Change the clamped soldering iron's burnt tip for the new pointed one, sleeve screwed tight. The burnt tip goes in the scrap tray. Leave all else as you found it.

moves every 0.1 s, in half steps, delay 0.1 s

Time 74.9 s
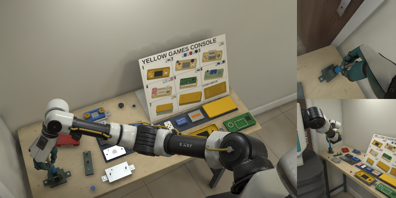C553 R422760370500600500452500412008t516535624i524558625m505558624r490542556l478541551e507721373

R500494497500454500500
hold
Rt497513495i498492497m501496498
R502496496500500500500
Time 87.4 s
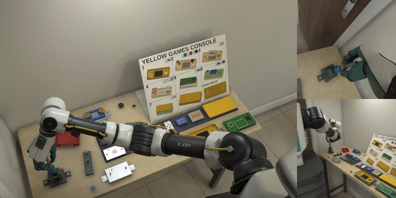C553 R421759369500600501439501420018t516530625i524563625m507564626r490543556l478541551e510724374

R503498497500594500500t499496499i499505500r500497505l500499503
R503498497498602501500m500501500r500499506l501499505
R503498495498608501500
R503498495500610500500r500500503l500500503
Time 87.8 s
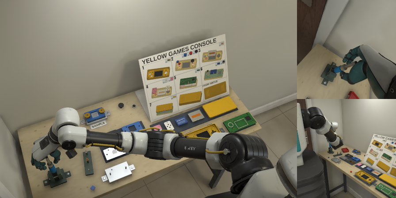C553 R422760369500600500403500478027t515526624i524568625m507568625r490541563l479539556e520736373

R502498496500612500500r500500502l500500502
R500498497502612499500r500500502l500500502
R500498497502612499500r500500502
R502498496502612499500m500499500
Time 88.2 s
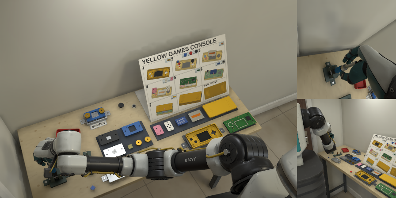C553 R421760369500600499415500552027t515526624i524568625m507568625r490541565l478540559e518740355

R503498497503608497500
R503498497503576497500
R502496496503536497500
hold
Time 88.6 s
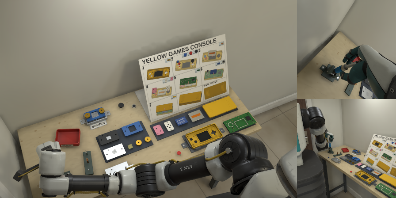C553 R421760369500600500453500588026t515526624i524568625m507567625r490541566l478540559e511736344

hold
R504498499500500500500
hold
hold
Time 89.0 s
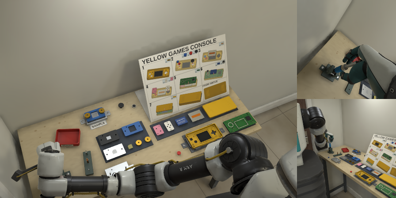C553 R421760369500600500454500589026t515526624i524568625m507567625r490541566l478540559e510736344

hold
hold
R503494500
hold
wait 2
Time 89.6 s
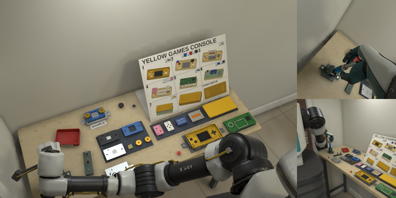C553 R421760369500600500453500589026t515526624i524568625m507567625r490541566l478540559e510736344

Rt500503501i500496501m500495500
hold
Rt500504500i500495500m500494500
Rt500505500i500493500m500494500
Rt500505500i500493500m500494500
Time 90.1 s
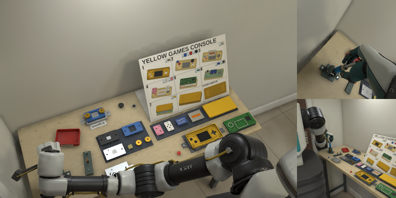C553 R421760369500600500453500589016t515530624i524562626m507561626r490541566l478540559e510736344

Rt500504500i500493500m500499500
Rt500502499i500497499m499498499
R503498497t500508498i499495498m499495498r500500499
Rt501512496i499494497m499492497r500500497l500500497
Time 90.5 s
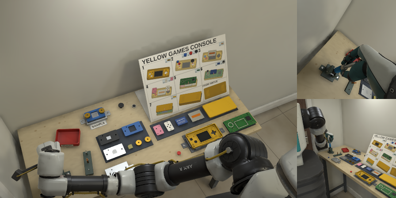C553 R421760369500600500453500589012t515532624i524558626m506559626r490541566l478540559e510736344

Rm500493497l501500497
R503496497500484500500i499493498m500493497r500500497
R502496499500446500500t501511497r500500497l501501498
R503496500500410500500i498493498l500500498
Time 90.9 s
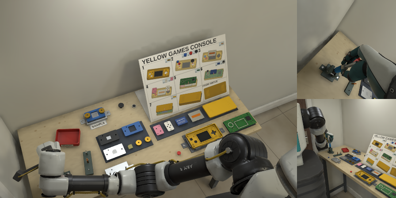C553 R421760369500600500440500580009t516533624i524557626m506558626r490541562l479540556e513738346

R504496499500394500500r500500497l500500498
R503496500498392501500t499512497r500500497l500500498
R502496499498390501500t497512496i498491497l500501498
R503494497498390501500t494514495i498489496r500501497l500501498
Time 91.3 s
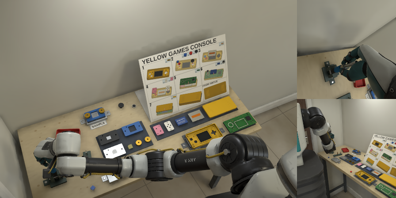C553 R422760370500600500402500519007t522535624i524559626m506554624r490541559l479540553e520740364

R502494496500390500500t491514495
R503494495500392500500t488513495i498486495l500501499
R503494495498396501500t486512496i497486495m501500500r499501499l500501499
R502494493497400500500
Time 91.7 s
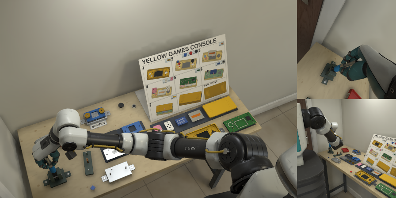C553 R421760370500600501415501447005t521536624i525561627m505551623r490542557l478542551e517731376

R503492495497408500500t489512495i497487495m501503501r499501499
R505494493497416500500
R506492495498428501500t498513495i497484494m501506503r500501500
R508490494500450500500t504510497i496482494m500504503
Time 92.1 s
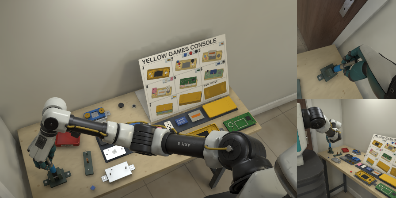C553 R421760370499600500458500409002t510538622i525561626m506550622r490542556l478542551e505719372

R509488495502470499500t505510497
Rt504511497
Rt505513496i498484494m501500500
R509494498
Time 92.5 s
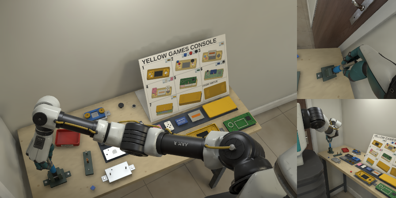C553 R421759370499600500470500405004t509537623i524558626m506554625r490543556l478542551e501714370

Rt508513496m500498498
R507496499500500497500
Rt510513496m499497499
hold
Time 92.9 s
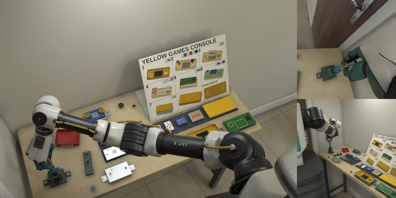C553 R421759370500600500470500404004t509537623i526557626m506554624r490543556l478542551e501714369

hold
R509498498t511512496m500498499
R509500498t505506499i498493498m500499500
R509504498t499500500i500501500m500501500
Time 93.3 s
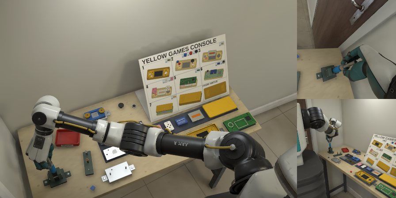C553 R421759370499600500470500404004t510537623i526558626m506553625r490543556l478542551e501714369

Rt499498500i500502500m500503500
Rt500496500i500504500m500505500
Rt503489500i500510499m500513500r500499502l500499502
Rt505489501i498509499m500514500r500497504l501498503
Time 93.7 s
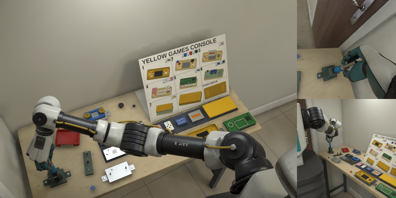C553 R421760370500600500470500405015t509532623i526563626m506560625r490543557l478542551e501714369

Rt505494501i498505499r500498506l501498506
Rt503499501m500502501r500499503l500499503
Rt502501500i500499500r500500502
Ri500499500r500500502l500500502
hold
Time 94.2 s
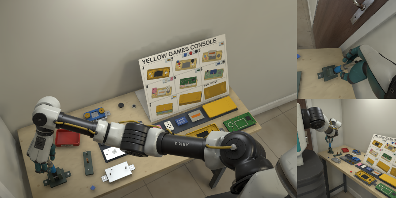C553 R421760370500600500470500405027t514526624i524568625m506568626r490540563l478540557e501714369

Rr500500502
R506494498r500500502l501500502
Rr500500502
hold
Rr500500501
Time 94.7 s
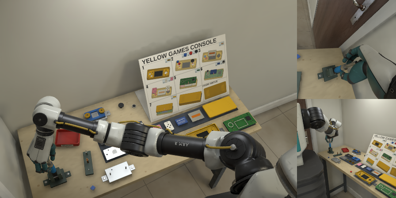C553 R422760370500600500470500405027t515526624i524567625m506568626r490540566l479539559e501714369

hold
R503496497t500504500i500496500m501494499
hold
R503498497i500496500m500494499
Rt500503500i500495500m500495500
Rt500503500
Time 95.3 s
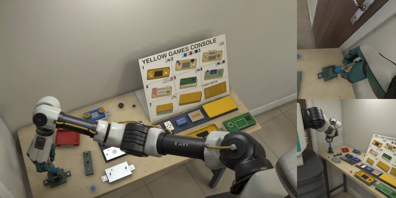C553 R421760370500600500470500405017t515530624i524563625m506561625r490540566l479539559e501714369

Rt500503500i500495500m500496500
Rt500504500i500495500m500501500
Rt500501500i499499500m500499500
Rt501506499i499498499m500497499r500500499l500500499
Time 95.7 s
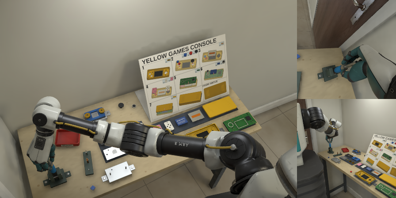C553 R421760369500600500470500405012t515532625i525559626m507559625r490540566l479539559e501714369

Rt501509497i499497498m499495498r500500497l500500497
Ri499496498
Rt501509497i499494498m500495498r500500497l501500497
Rr500500497l501501498
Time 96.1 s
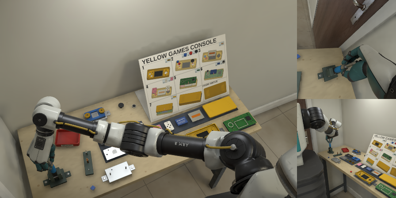C553 R421760370500600500470500405010t515534624i524559625m506558625r490540563l479540557e501714369

Rl501501498
Rr500500497l500500498
hold
Rr500501497l500500498
R504492499
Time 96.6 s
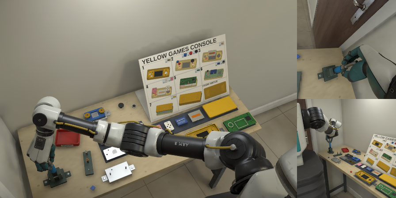C553 R421760369500600500470500405010t515533624i524559625m507558625r490540559l479540554e501714369

R504476499
R504458499r500501498l500501499
R503442497
R503436497
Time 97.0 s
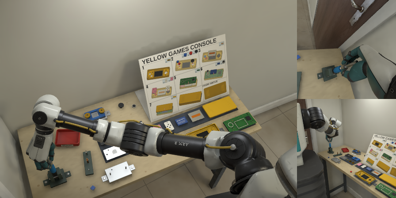C553 R421755370500600500470500405010t515533624i524559625m507558625r490541557l478541552e501713370

R503434497t500509498r499501499l500501499
R504434499
R504432499
R503434500
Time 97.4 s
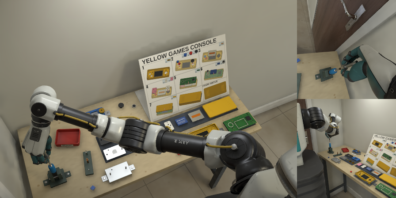C553 R421743370500600500470500405010t515533624i524559625m507558625r490542556l478542551e499710371

R501452507500508500500
R497472518500520500500
R494494531500530500500
R492508540500536500500
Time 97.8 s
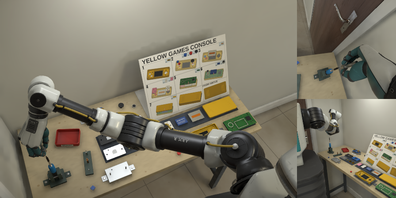C553 R421735372500600500462500408010t515533624i524559625m507558625r490542556l478542551e500708374

R492516543500538500500
R491520542500540500500
R492526538501540502500
R494534534501538502500
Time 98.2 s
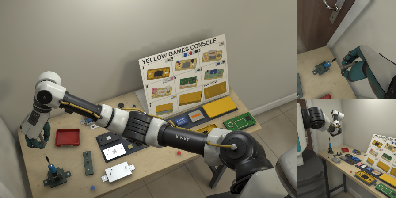C553 R418739381501600500439500421010t515533624i524559625m507558625r490542556l478542551e504711378

R495552528501534502500
R497568518500530500500
R499582508500526500500t500511497r500501500
R501586502501522502500
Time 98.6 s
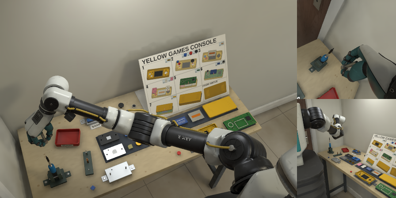C553 R417751387501600500422501437010t515533624i524559625m507558625r490542556l478542551e508718379

R503588497501520502500t500512496i499494498m499495498
R504588499501520502500
R503586497500520500500
R503584497501518502500t501512496i498493498m500494498
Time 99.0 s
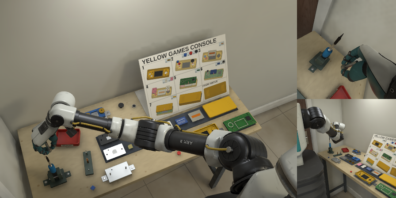C553 R416770387501600500414500449009t515534624i524559625m506558625r490543556l478542551e512725377

R503580497501518502500
R503570497501516502500
R504550499500510500500
R503534497500506500500
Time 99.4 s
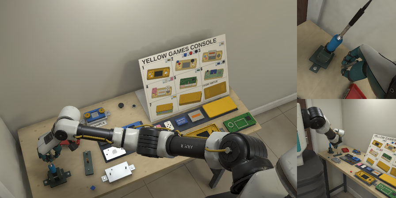C553 R416786387501600500408500460009t515534624i524559625m506558626r490543556l478542551e513728373

R502520499t500507498i499495498m500496498
R503514497
R503504497501500502500
hold
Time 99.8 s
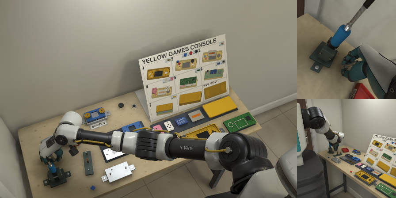C553 R416791387501600500408501461010t515534624i524559625m506558625r490543556l478542551e512728371

hold
R504496499
hold
hold
Rt500506498i500497499m500497499
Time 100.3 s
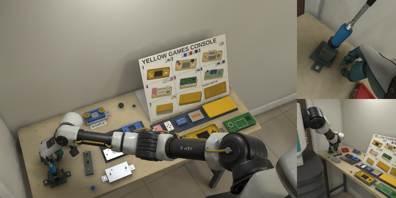C553 R416791387500600500408500461010t515534624i524559625m506558625r490543556l478542551e512728372

Rt500502500i500499500m500499500
Rt500499500i500501500m500501500
Rt500497500i500503500m500503500
Rt500495500i500505500m500505500
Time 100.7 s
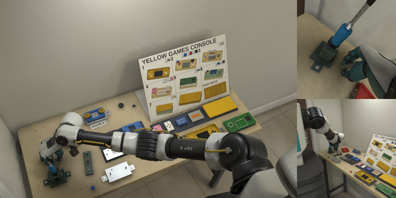C553 R416791387500600500408500461013t515532624i524560625m506559626r490543556l478542551e512728372

Rt500489500i500512500m500514500r500498504l501498503
Rt500492500i500509500m500511500r500499503l500499503
Rm500506500r500498507l501498505
Rr500500504l500499503
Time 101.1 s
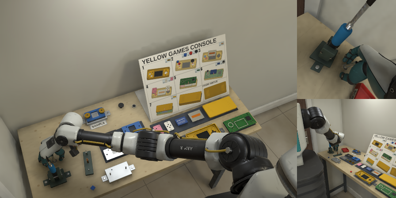C553 R416791387500600500408500461034t514523624i524571625m506571626r490541560l478540554e512728372

Rr500500504
R503492497r500500502l500500502
R503476497r500500502
R503458497r500500502
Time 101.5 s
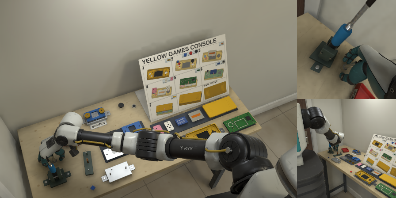C553 R416790387500600500408500461034t514522624i524571625m506571626r490541564l478540557e513729372

R503440500l501500502
R503432500r500499501
R503426500r500499501
R503424497
